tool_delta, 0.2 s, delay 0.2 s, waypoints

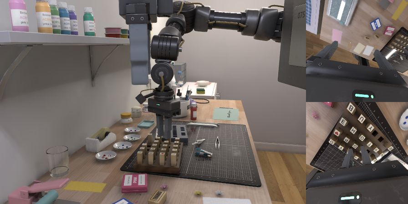R 32 291 811, 0 100 0, -67 0 74, 24. L -16 35 377, 0 100 0, 1 0 100, 110. Base. Camera 1106, 0 22 98, 100 2 0

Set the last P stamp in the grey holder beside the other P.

R530473512500500426500 L500500500 B501500500
